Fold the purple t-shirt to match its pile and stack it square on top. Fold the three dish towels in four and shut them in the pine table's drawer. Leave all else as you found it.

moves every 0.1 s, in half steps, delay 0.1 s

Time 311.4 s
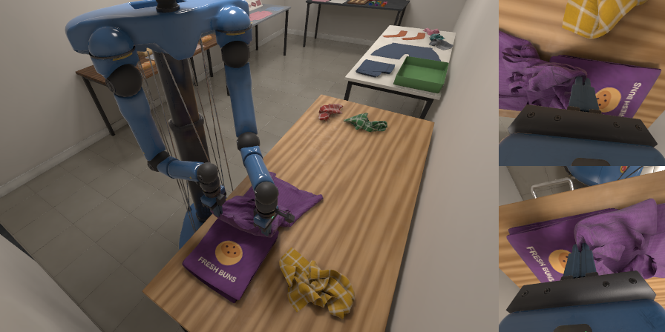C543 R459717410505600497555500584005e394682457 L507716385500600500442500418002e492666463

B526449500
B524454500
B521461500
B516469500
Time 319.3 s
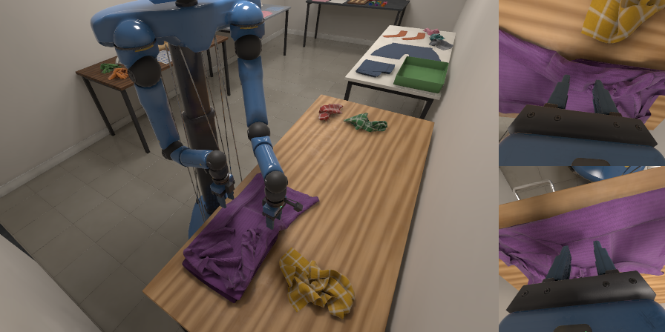C543 R471715428508600494556500583044e407682478 L519715401499600500442499419045e506662477

B476549499
B476548500
B476547500
B477546499
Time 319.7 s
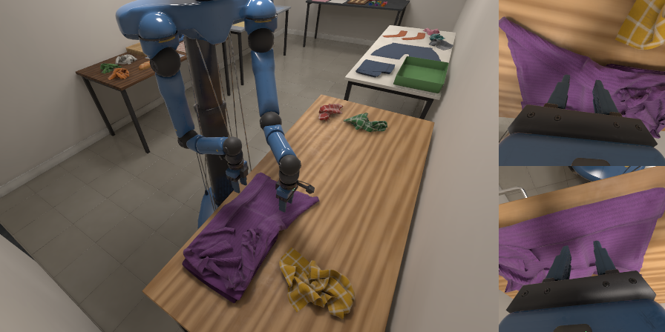C543 R485715448508600494556500583044e421682498 L533715421499600499442499419045e520662498

B478543499
B479541500
B481538500
B482536499
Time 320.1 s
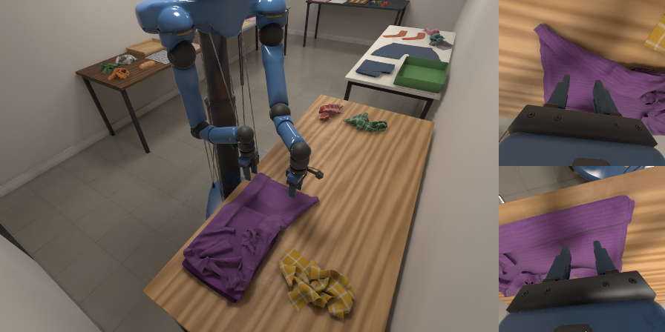C543 R497715466508600494556500583044e433682517 L545715439499600499442499419045e532662516

B484532499
R498500499 B486529500
B488525500
B489521500
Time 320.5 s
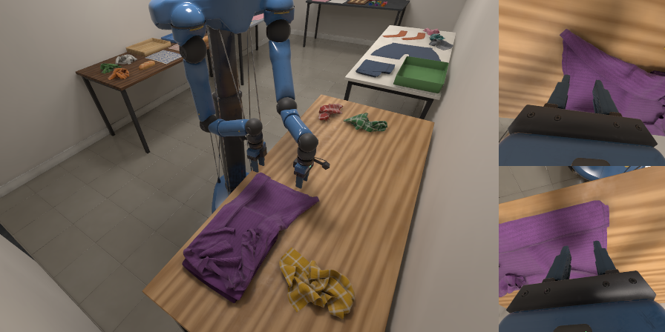C543 R506715479508600494556500583044e443682530 L554715451499600499441499419045e542662529

B491516500
B494512500
B496508500
hold
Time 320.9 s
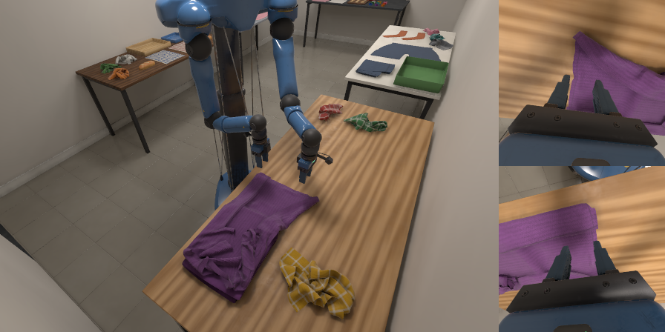C543 R510715485508600494556501583044e448682537 L558715458499600499441499419045e546662536

hold
hold
hold
hold
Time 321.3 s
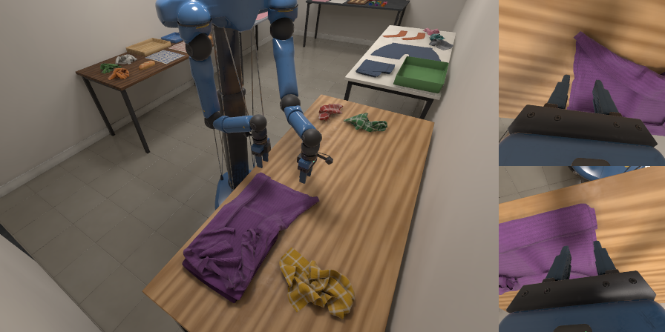C543 R510715485508600494556500583044e448682538 L558715458499600500441499419045e547662537

hold
R506510506501500503500 L513510498497500496500
R510522510503500504496 L525522491495498493500
R514534512504498505500 L534534484492496489500
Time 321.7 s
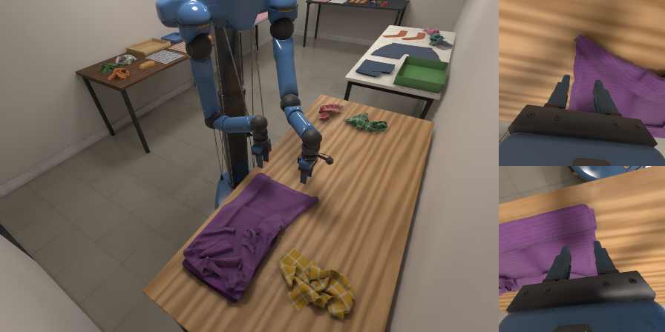C543 R511716486507600495556501583044e449682538 L560717457501600498442499419045e547662537

R516544513503498506494 L540542481490496485497
R516548513505500507500 L536548483491496484500
R512550511506500506496 L531550485491498484500
R508552507503498504500 L523550487491498488500
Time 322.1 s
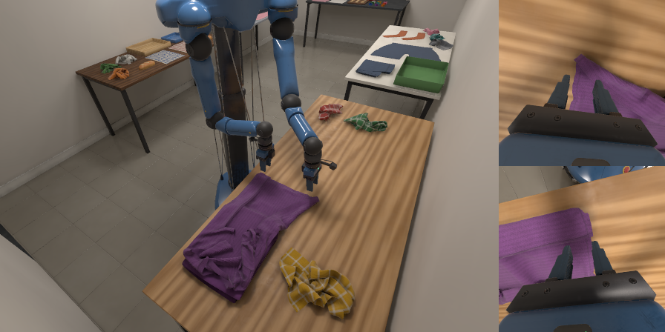C543 R515728489501600499556500583036e451682537 L569728453514599491444500417042e548662537

R504554505501498503500 L516552491493498492500
R503556504502500501500 L513554493
R502556501 L508556493
R500546500 L505546496
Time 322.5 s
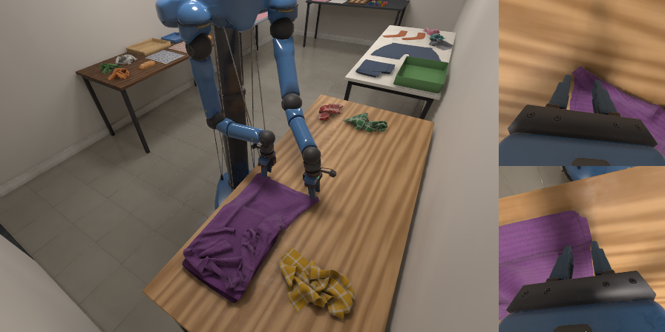C543 R515741490500600500555500583036e451682537 L572741451517598489445500417042e549658533

R500532500 L503530499
R499516502 L502514501
hold
hold
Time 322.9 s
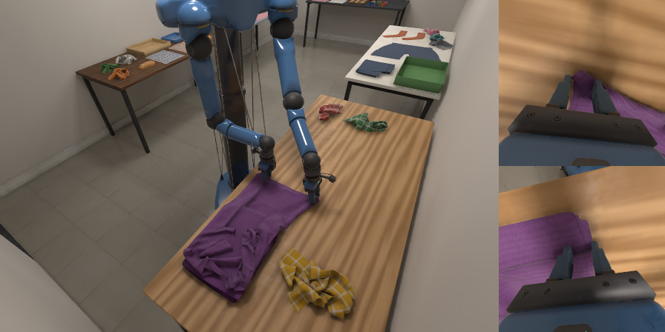C543 R515745490500600500555500583036e451682537 L572745451517598488445500417042e549656530

hold
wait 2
L498500499
L498500499
hold
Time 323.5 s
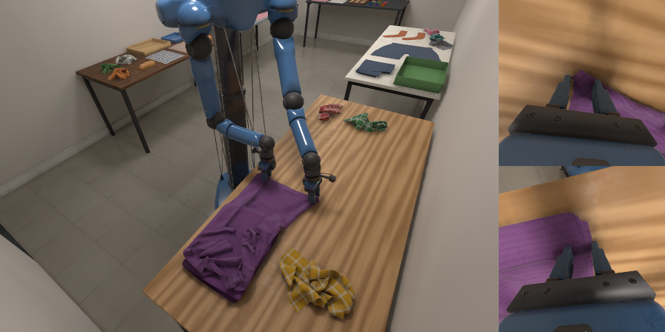C543 R515745490500600500555500583036e451682537 L572745451517598488445500417042e549656530

hold
L499502497
R501502498 L497504496
R499504497 L498506495
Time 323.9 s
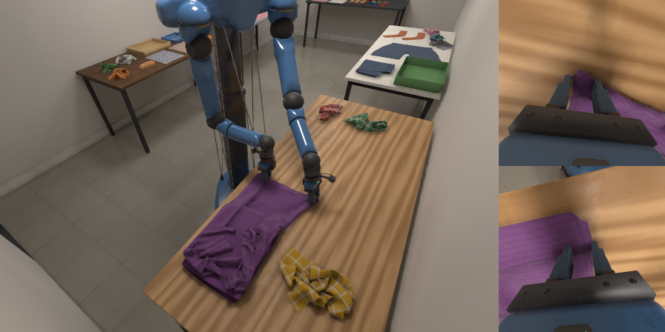C543 R515745490500600500555500583036e451682537 L572745451517598488445500417042e550655530

R499504497 L497508496
R498504499 L496506495
hold
R500502500
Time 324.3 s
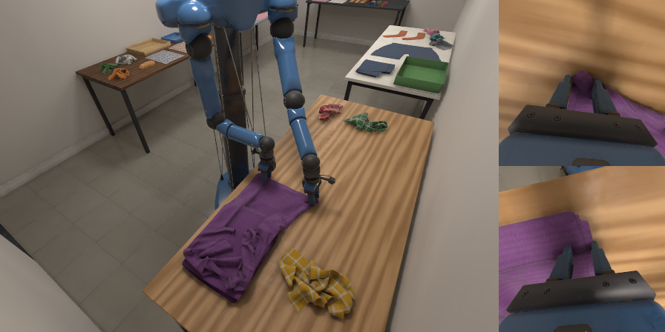C543 R515746489500600500555500583036e451682536 L572747450518598488445500417042e550652526

hold
hold
hold
L500502500
R500502500 L500504500
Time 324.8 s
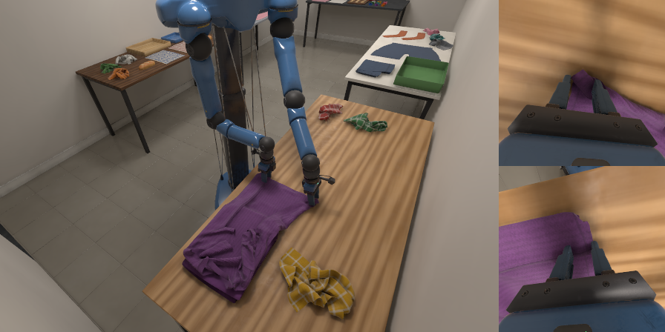C543 R515746489500600500555500583036e451682536 L571747450517598488445500417042e550651526

R500504500 L500504500
R500504500 L500504500
R500504500
R500504500
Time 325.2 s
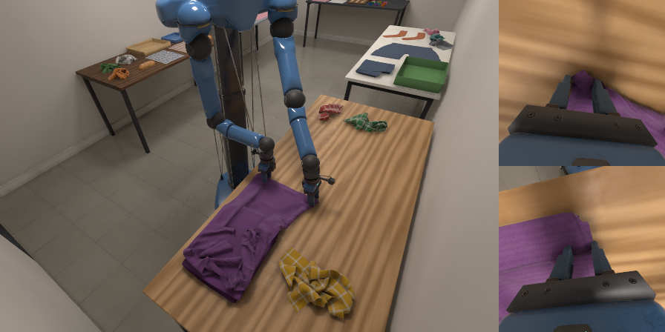C543 R515747489500600500555500583036e451682536 L571747449517598488445500417042e550650525

R500504500
R500504500
R500504500500500500495 L502506501502500501494
hold
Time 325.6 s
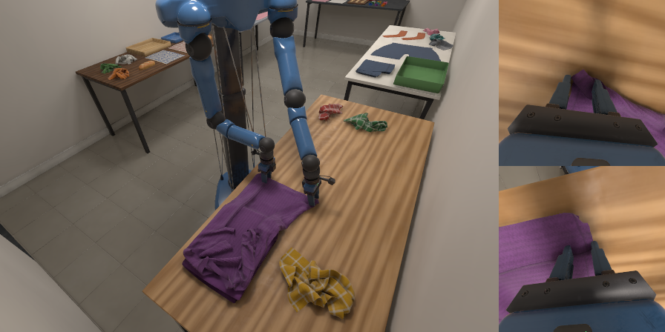C543 R515747489500600500555500583036e451682536 L571747449517598488445500417042e550648523

L501504503
hold
R500506500 L501506503
R500504500
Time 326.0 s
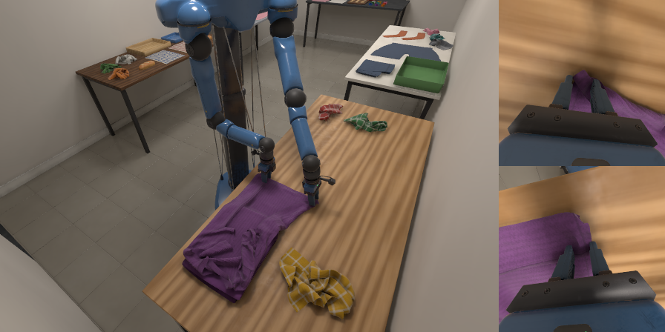C543 R515748489500600500555500583031e451682536 L571747449517598488445499417036e551647522

R500504500500500500496 L502506505501500498496
hold
hold
hold
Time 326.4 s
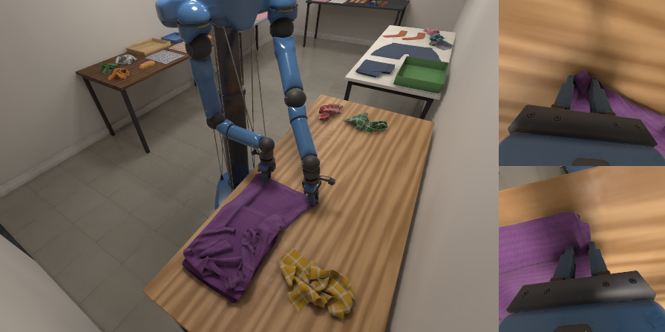C543 R515748489500600499555501583028e451682536 L571747449517598488445499417032e550648523

R500504500502500501495 L502506505503500499495
hold
hold
hold
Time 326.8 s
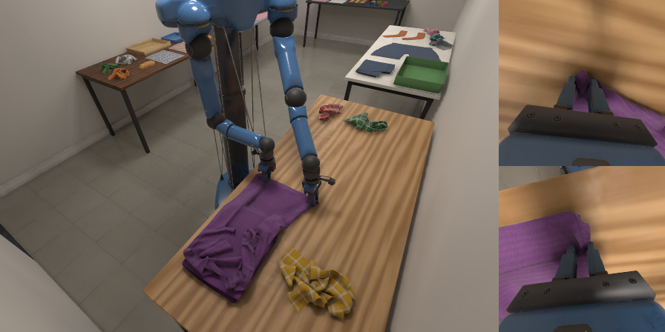C543 R515748489500600500555500583023e452682536 L571747449517598488445500417027e550647522

R499504502500500500496 L502506505500500500495
hold
hold
hold
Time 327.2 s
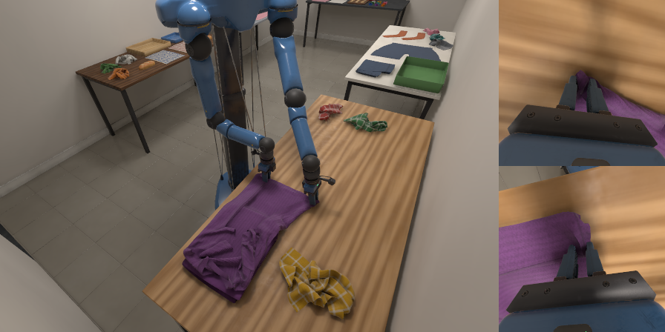C543 R515747489500600499555501583020e451682536 L571747449517598488445499417023e550649524

R500504500503500499495 L502506505503500499495
hold
R501504503500500500500
R501504503
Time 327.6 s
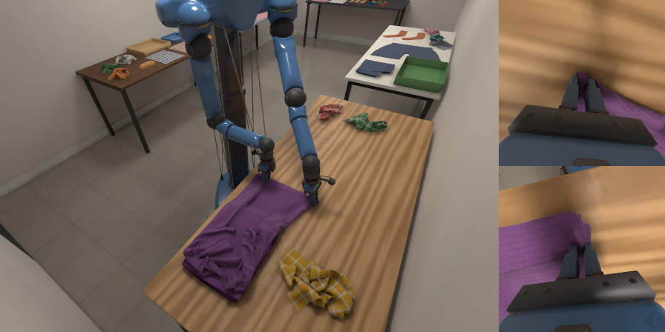C543 R515747489500600500555500583015e451682536 L571747449517598488445499417018e550647522

R500504500500500500496 L502506505501500498494
R500504500
hold
L502508505502500501500
